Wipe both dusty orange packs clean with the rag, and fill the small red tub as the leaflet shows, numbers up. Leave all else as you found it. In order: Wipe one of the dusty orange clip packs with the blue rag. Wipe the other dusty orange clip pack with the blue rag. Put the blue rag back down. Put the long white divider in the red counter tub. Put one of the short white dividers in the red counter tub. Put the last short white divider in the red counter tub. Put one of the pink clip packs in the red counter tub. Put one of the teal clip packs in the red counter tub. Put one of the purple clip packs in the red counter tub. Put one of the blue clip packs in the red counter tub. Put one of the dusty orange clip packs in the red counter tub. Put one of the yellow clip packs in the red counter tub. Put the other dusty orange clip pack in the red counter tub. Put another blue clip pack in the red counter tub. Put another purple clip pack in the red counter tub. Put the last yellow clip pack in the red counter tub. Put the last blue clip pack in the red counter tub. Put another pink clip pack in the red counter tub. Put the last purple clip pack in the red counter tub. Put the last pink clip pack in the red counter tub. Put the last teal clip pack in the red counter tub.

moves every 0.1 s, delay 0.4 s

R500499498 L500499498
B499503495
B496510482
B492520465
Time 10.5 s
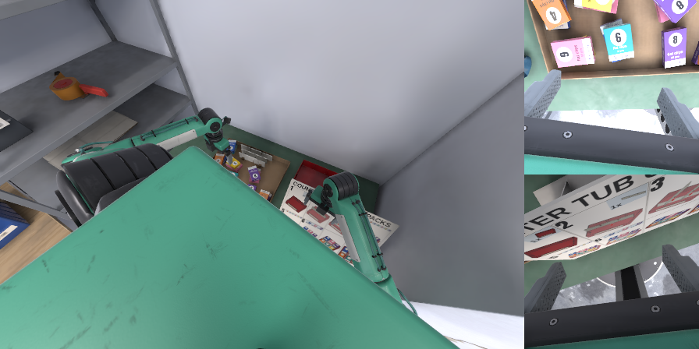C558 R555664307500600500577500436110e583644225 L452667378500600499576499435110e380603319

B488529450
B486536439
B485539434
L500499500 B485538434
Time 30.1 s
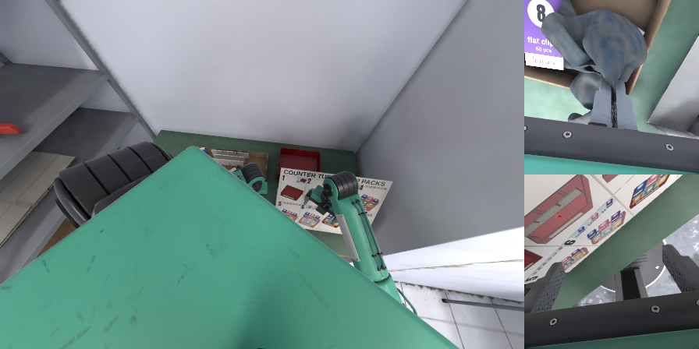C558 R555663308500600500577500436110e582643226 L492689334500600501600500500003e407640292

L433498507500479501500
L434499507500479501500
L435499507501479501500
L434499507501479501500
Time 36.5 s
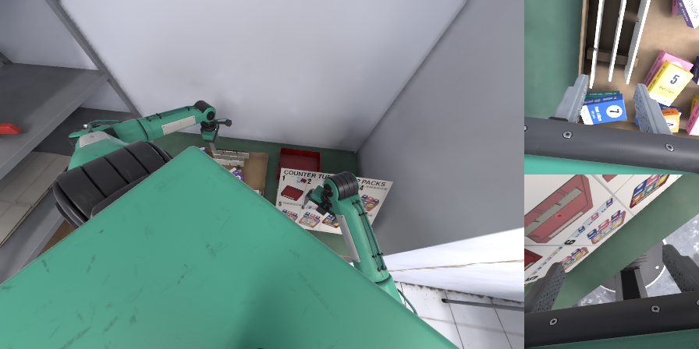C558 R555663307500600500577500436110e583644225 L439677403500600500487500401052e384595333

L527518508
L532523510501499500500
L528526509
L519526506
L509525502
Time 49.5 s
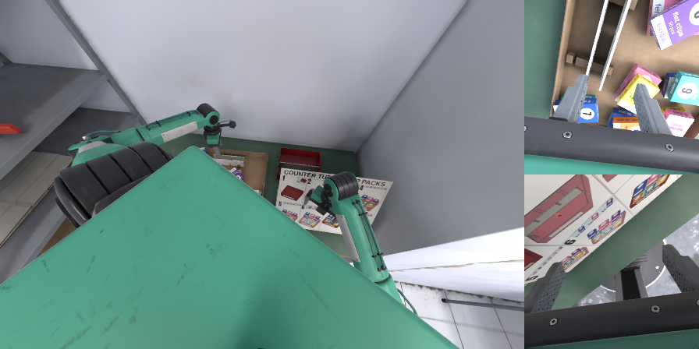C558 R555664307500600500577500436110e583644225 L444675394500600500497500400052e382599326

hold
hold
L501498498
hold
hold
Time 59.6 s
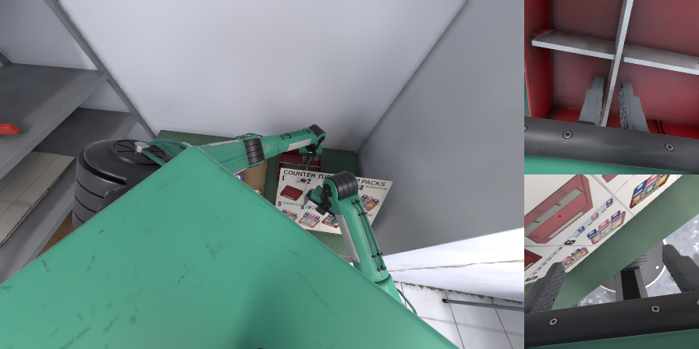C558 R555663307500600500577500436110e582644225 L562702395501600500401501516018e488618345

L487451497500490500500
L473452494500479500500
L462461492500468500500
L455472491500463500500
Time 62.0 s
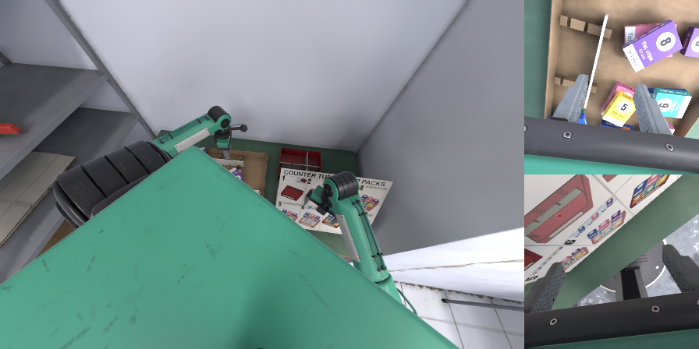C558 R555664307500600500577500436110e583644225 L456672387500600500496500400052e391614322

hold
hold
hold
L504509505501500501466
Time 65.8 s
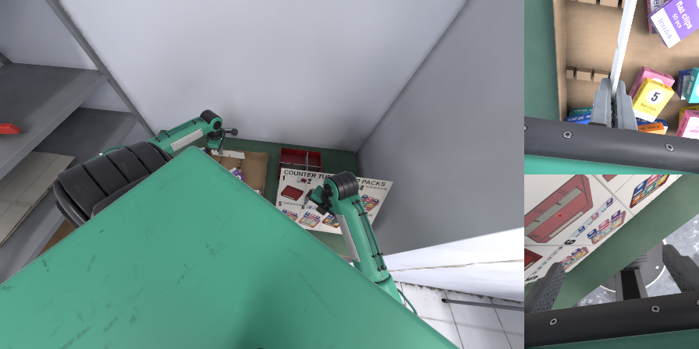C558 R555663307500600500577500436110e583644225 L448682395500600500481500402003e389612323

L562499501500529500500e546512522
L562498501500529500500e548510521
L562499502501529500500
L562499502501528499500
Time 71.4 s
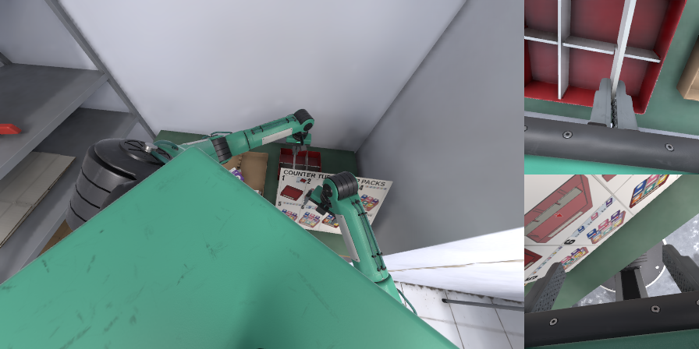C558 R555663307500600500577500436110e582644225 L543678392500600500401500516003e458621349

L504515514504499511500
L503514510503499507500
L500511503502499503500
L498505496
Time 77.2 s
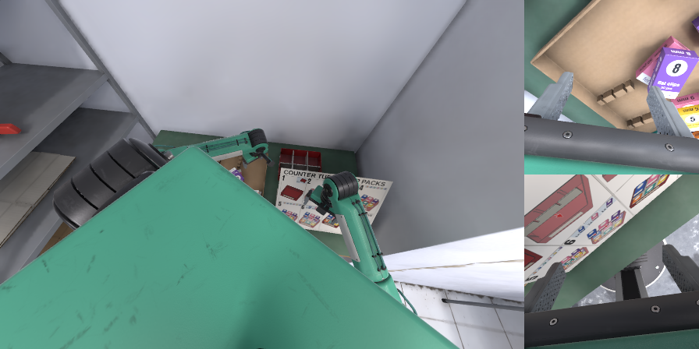C558 R555663307500600500577500436110e582644225 L486680378485596522420501440084e409621333

L438498475504476509500e471483480
L437499475503476509500e473481480
L439499475503476509500
L441499475502477509500
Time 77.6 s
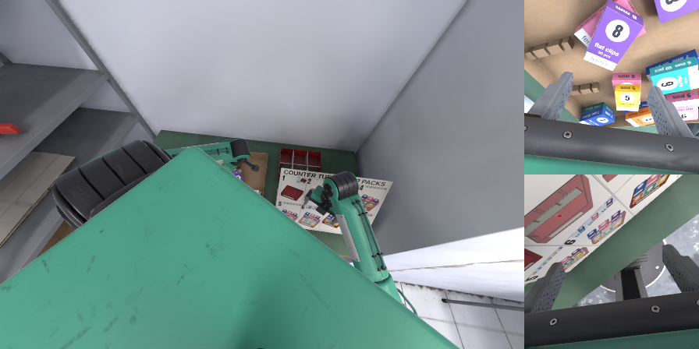C558 R555663308500600500577500436110e583643225 L459680368467592522446501416084e392614325

L450498478501481509500
L463498483500486507500
L478499490500491504500
L491499495
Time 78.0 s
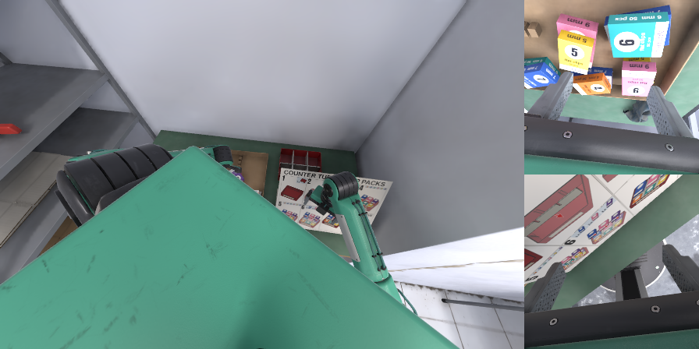C558 R555664308500600500577500436110e583644225 L434680358451586512477501403084e380605317

hold
hold
L500501499500500500488
L499508497
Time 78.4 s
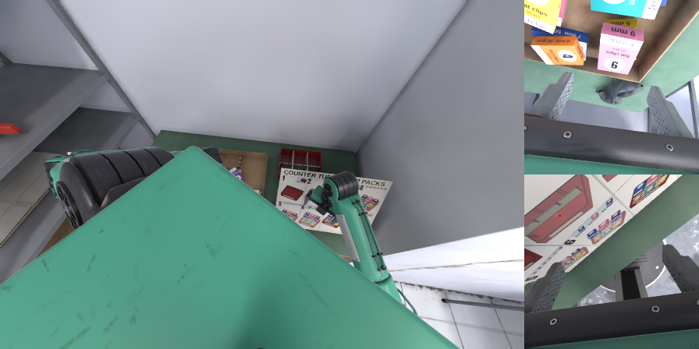C558 R555664308500600500577500436110e583644225 L420680353443582503495500400084e374600312

L498518496
L498530495
L499537496
L499533497
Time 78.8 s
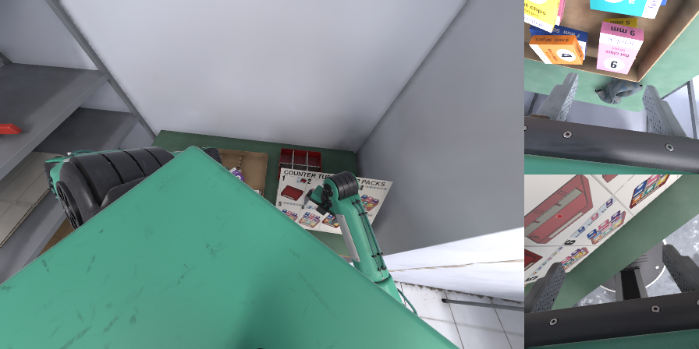C558 R555664308500600500577500436110e583644225 L420681352443582503495500400072e374600311

L500524498
L500514499
L500506499
hold
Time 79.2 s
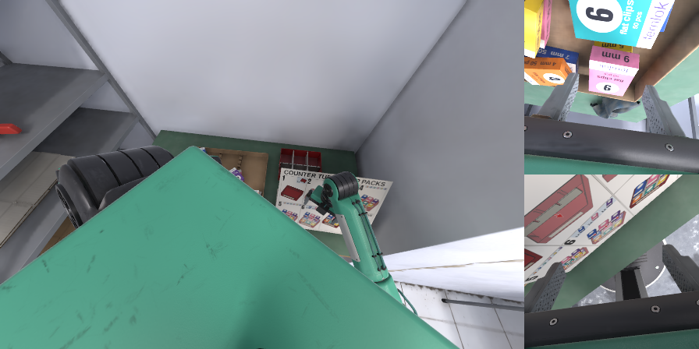C558 R555664308500600500577500436110e583644225 L419694351443582502495500400072e377606309

hold
L500499499501500500460
L500499499501500500460
L500499498500500500460
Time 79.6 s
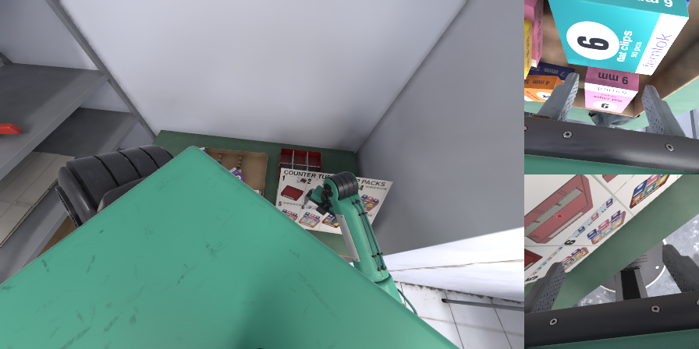C558 R555664308500600500577500436110e583644225 L419699351443582503495500400072e379610308

L500499498500500500490
L500499499500500500490
L500499499500500500490
hold
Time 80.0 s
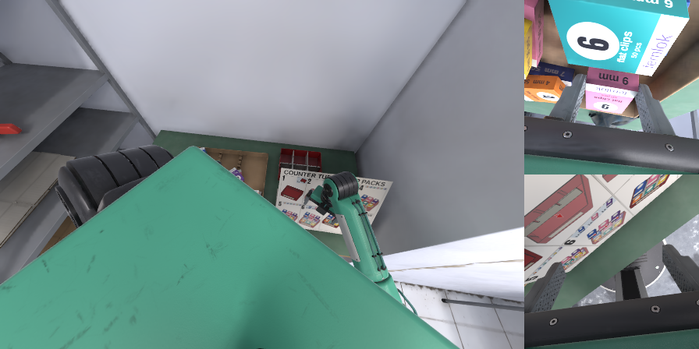C558 R555664308500600500577500436110e583644225 L419699351443582503495500400056e379610308

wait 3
L500488499
L502475499500501500500
L511462502500504499500e493486508
L523456506500508498500
L541467512499514497500
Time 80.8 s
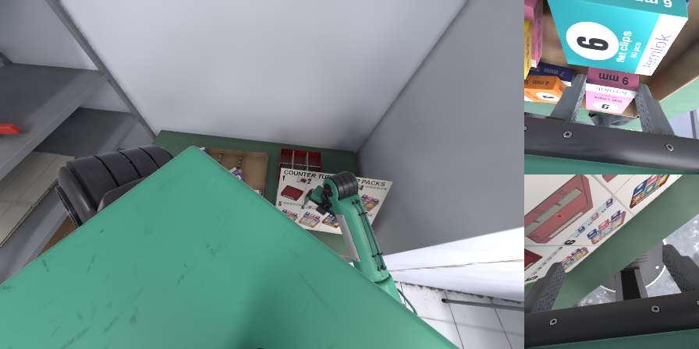C558 R555664308500600500577500436110e583643225 L419699351443582503495500400056e379610308

L556483518499520495500
L564494521498523494500
L565496520498523493500
L566497520497523493500e534525518
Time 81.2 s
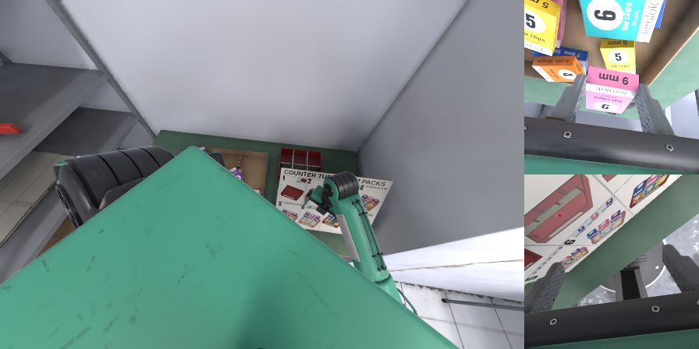C558 R555663308500600500577500436110e583644226 L426683353446584508486500401056e377604311

L565496519497523493500e536524517
L566496519496524494500
L566497519496524494500
L567497519496523494500
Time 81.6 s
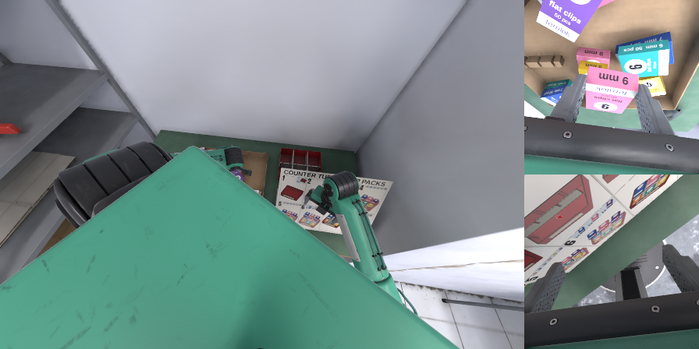C558 R555663308500600500577500436110e583643225 L452681362458588521455500411056e387611320

L566496518495523495500
L565496517495523496500
L565496517494523496500
L565496516494523496500e549507517
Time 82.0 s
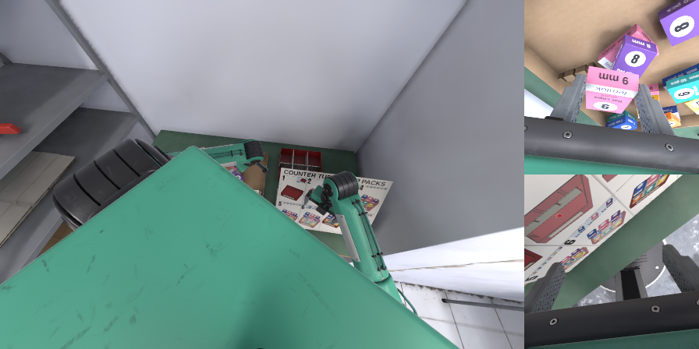C558 R555663308500600500577500436110e582643225 L480680371474593527428499431056e403620329

L565496516494524497500e552505516
L565496516494524498500
L564496517493523498500
L562496516493522498500
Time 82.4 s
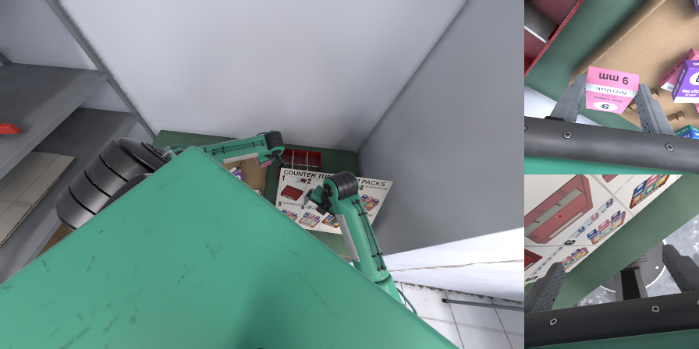C558 R555663307500600500577500436110e582643225 L508678379488596525409499459056e422625338

L559496514494521499500
L547497511496517500500
L532497507497512500500
L515498502
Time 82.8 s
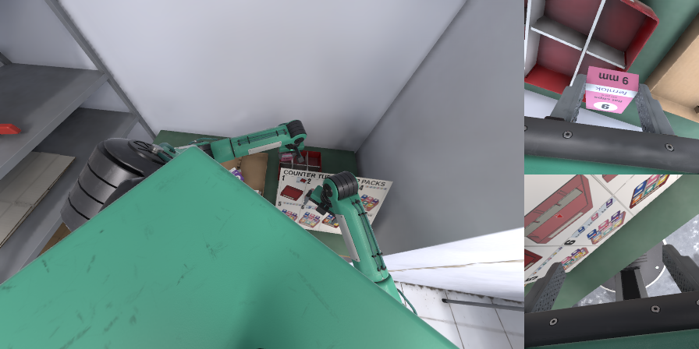C558 R555663307500600500577500436110e582644225 L535677386498598518400499492056e444625345

hold
L500499498500500499500
L500499499
hold
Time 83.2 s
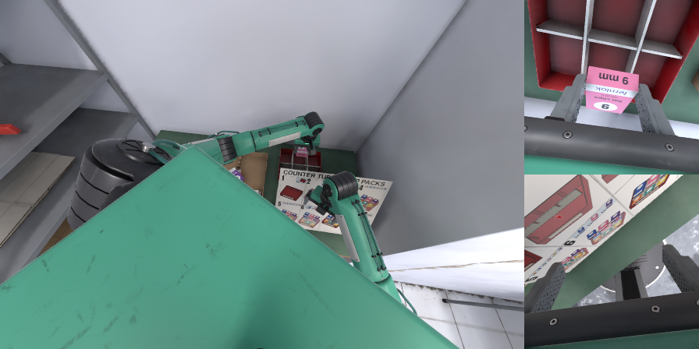C558 R554663307500600500577500436110e581643225 L552676391501599511401499515056e463621349

hold
hold
L500509499
L499521499
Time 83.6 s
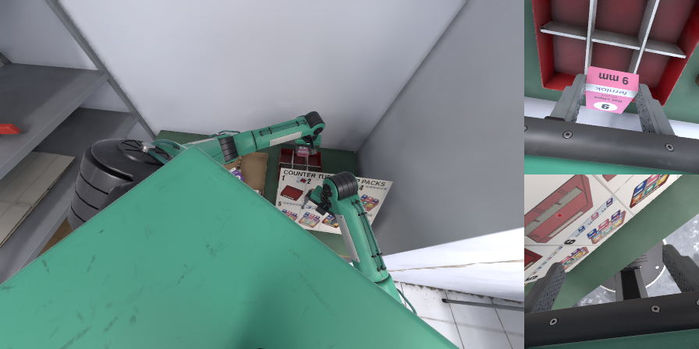C558 R555663307500600500577500436110e582644225 L553676391502599511401500515056e464621349

L499533498
L500537499
L500531500
L500519501501500500510
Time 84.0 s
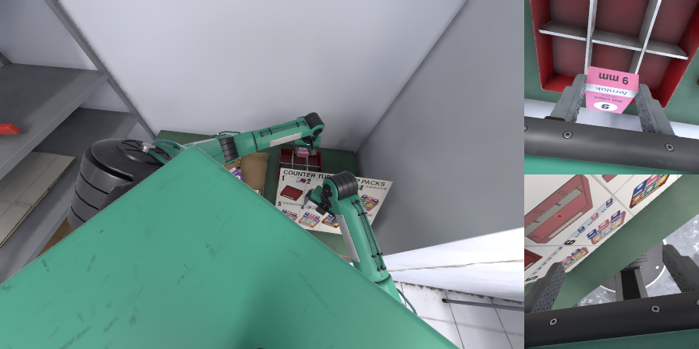C558 R555663307500600500577500436110e582644225 L553679391502599511401500515056e464621349

L500507500501500500509
L499501499500500500500
hold
hold
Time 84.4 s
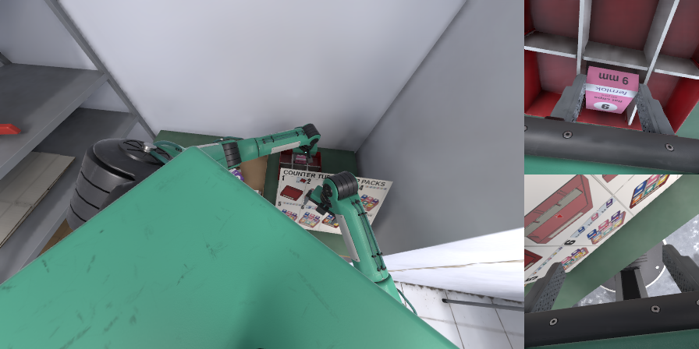C558 R555663307500600500577500436110e582644225 L553693391502599511401500515056e467624346

hold
L500488499
L498476498500500500519
L485467495499499500500
L468468490498499500500
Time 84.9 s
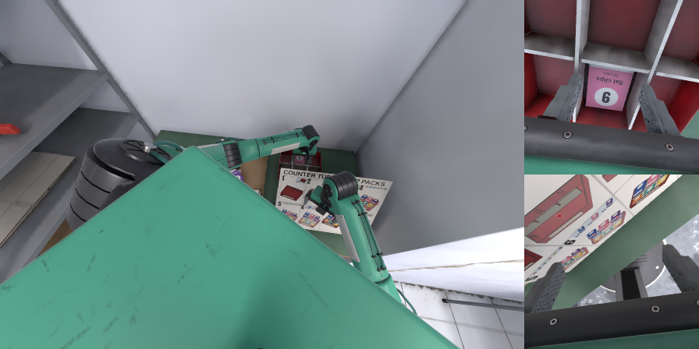C558 R555663307500600500577500436110e582644225 L552694392502599511401500515065e468624345

L451478487497498501500e452501500
L441491483496498501500
L437498481495498501500
L436499482495498501500
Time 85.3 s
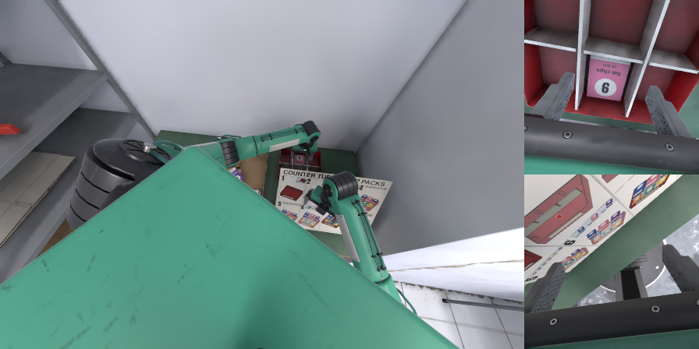C558 R554663307500600500577500436110e581644225 L550686391502599511401500514084e463623347

L437499482495497501500
L437499481495497501500
L437499481495498501500
L437499481495498501500
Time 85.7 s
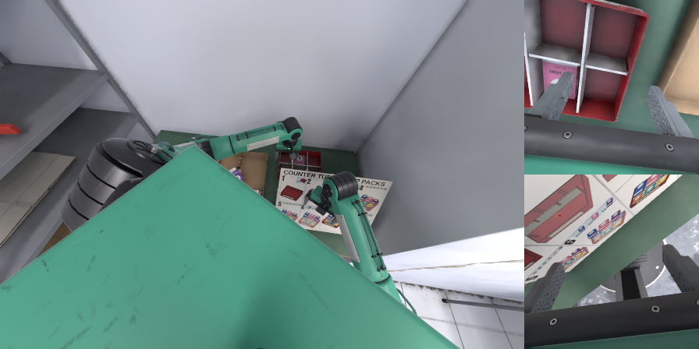C558 R555663307500600500577500436110e582644225 L528681385501600506401500512084e440623346

L437499482495498501500e447472487
L438499482495498501500
L439499481495498501500
L438498481495498501500
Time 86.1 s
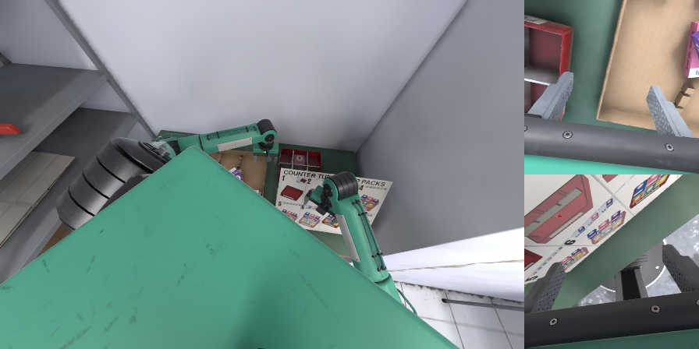C558 R555663307500600500577500436110e582644225 L501681378500600499400500508084e415616342

L438498481495498500500
L440498481495498500500
L441499482495498500500
L446499483496498500500
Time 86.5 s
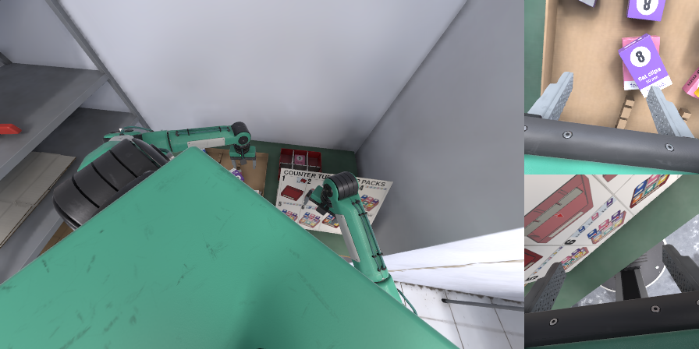C558 R555664307500600500577500436110e583644225 L475681371500600492400500504084e393602337

L458498486497498501500
L471498490497499501500
L484499494
L494499497
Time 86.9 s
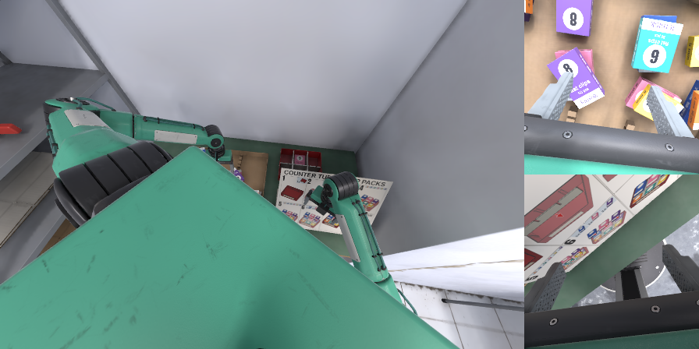C558 R555664307500600500577500436110e583644225 L449681364500599486400500501084e380573338

hold
hold
L500503499495500500488
L500507500489500500500
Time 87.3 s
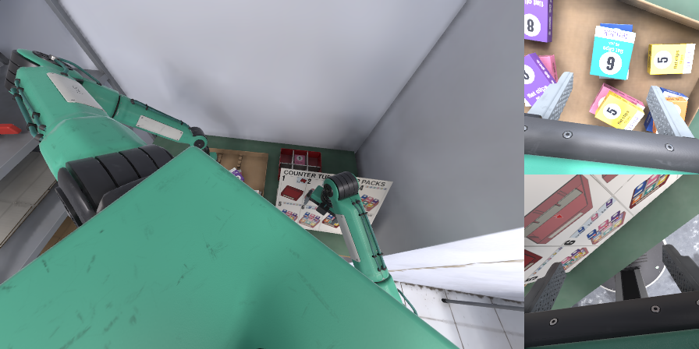C558 R555664307500600500577500436110e583644225 L435680360500599483400500499084e381555344

L499514501482499500500
L500519502476499500500
L501526500476500500500
L503529499481500500500
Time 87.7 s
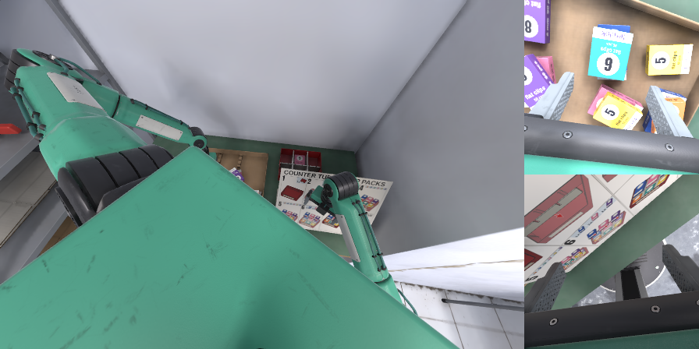C558 R555664307500600500577500436110e583644225 L435681360500598480400500499072e381557343

L502527498489500501500
L501521499
L500512499
L499506498501501500460
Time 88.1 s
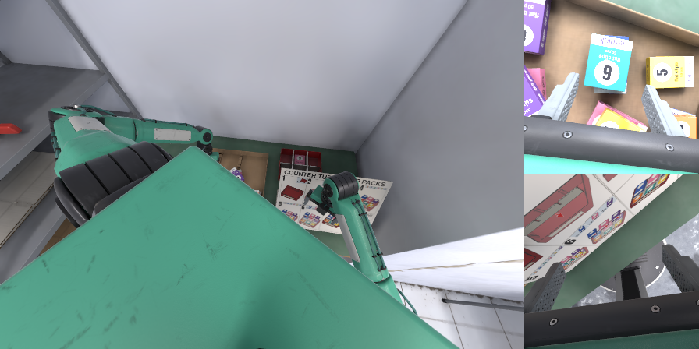C558 R555664307500600500577500436110e583644225 L436689361501587451400500498072e381586335

L499501499501501500460
L500500499501500500460
L500499500501499500490
L500499499501500500490
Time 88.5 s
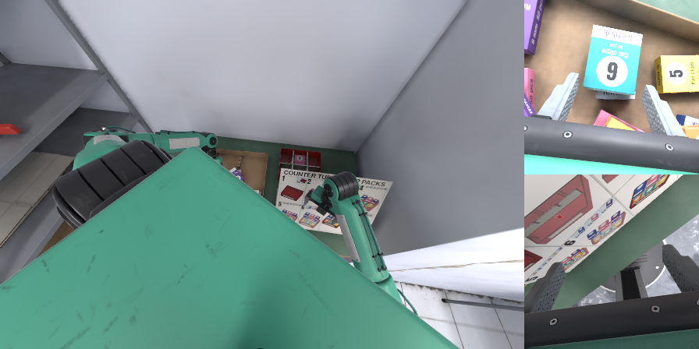C558 R555664307500600500577500436110e583644225 L436699360501581442400500498072e387599333

L500499499500500500490
L500499499500500500490
hold
hold
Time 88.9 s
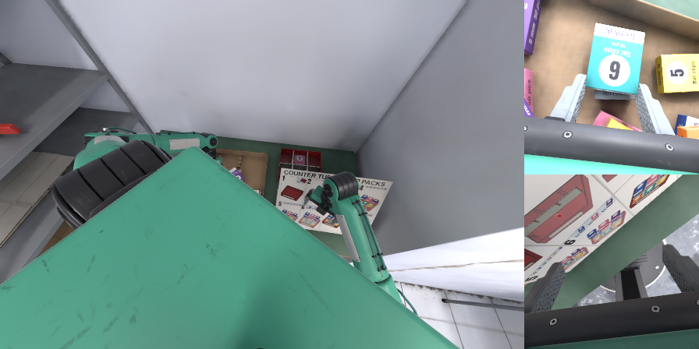C558 R555664307500600500577500436110e583644225 L436699360501582442400500499056e387599333

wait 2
L500488498
L502476499
L510463503502501500500
L521458506504501500500
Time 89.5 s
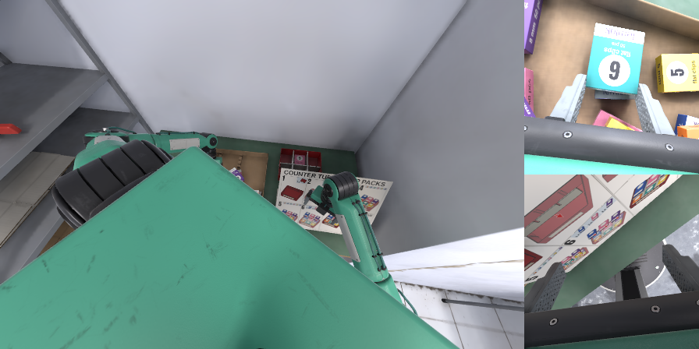C558 R555664307500600500577500436110e583644225 L436699360501582442400500499056e387599333

L538468514507501500500
L551484520509502500500
L559493523510502500500
L560495523511502500500
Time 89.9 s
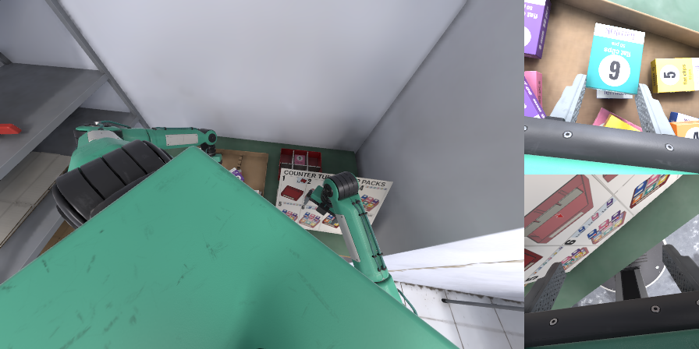C558 R555664307500600500577500436110e583644225 L438691361501583444400500499056e385593334

L560496522512502499500
L561496519512502499500
L562495516512502499500
L563495513512502499500
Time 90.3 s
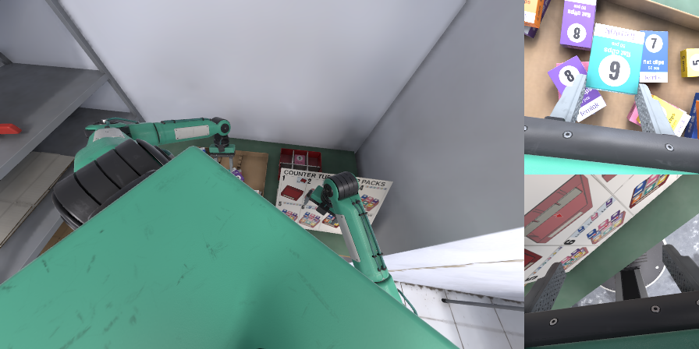C558 R555664307500600500577500436110e583644225 L457682369499589454400500502056e391598339

L562495510511502499500
L563495507511503499500
L564495503512503498500
L564495499512502498500
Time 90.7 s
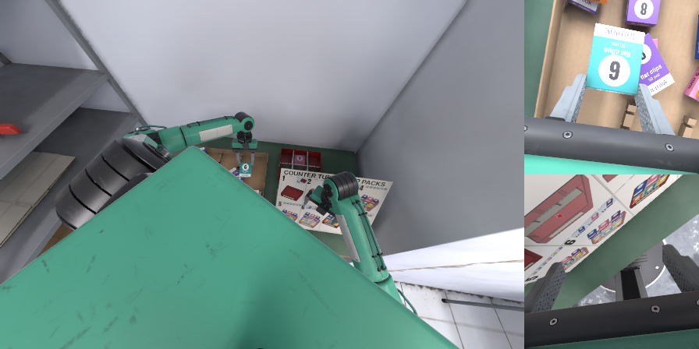C558 R555664307500600500577500436110e583644225 L483681378498595469400500505056e408610344

L564495496511502498500
L563495495511502498500
L562495494511502498500
L558494494510502499500
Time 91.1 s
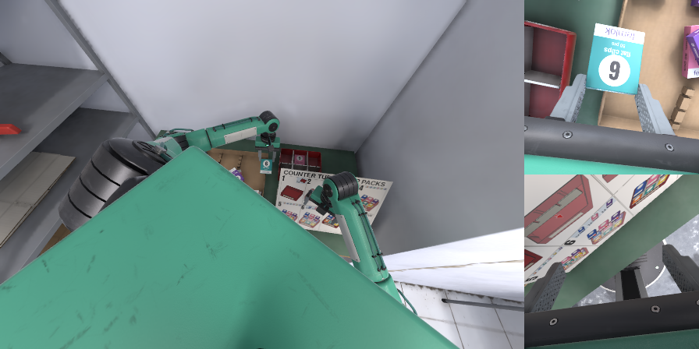C558 R555664307500600500577500436110e582644225 L509679382498599485400500509056e427617347

L546495495508502499500
L531496496505501499500
L514497498503501499500
hold
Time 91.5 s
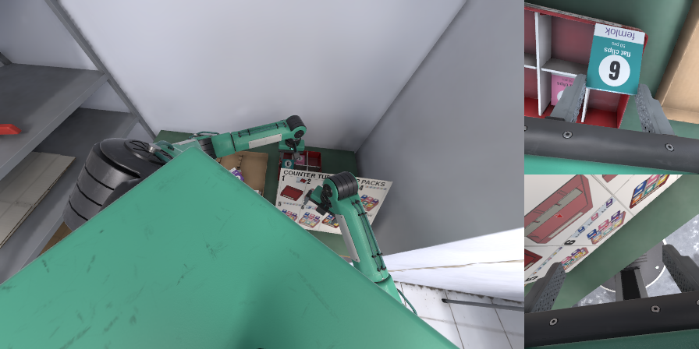C558 R555664307500600500577500436110e582644225 L536677380500600501401500512056e447621349

hold
hold
L500499498
hold
